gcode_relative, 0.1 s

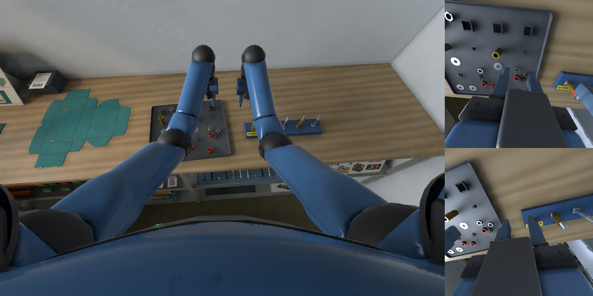R 651 -114 139, -1 0 -100, 0 -100 0, 39. L 656 55 138, 0 0 -100, 0 -100 0, 39. Base. Camera 98 0 756, 47 -1 -88, -2 -100 0

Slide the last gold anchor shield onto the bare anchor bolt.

M100 (base) 5.7 17.4 3.0
